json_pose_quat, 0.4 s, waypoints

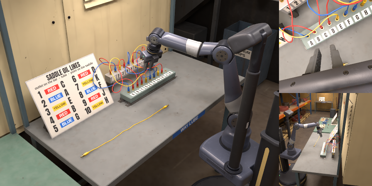R 538 231 1076, 34 -1 -94, -2 -100 0, 23. Base. Camera -729 1205 1937, 68 -49 -54, -59 -81 0
{"arm": {"position": [0.538, 0.231, 1.076], "rotation": [0.001, 0.985, -0.010, 0.173], "gripper": 0.023}, "base": [0.000, 0.000, 0.000]}

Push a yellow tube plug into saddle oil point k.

{"arm": {"position": [0.462, 0.347, 1.050], "rotation": [0.005, 0.982, -0.186, 0.020]}}
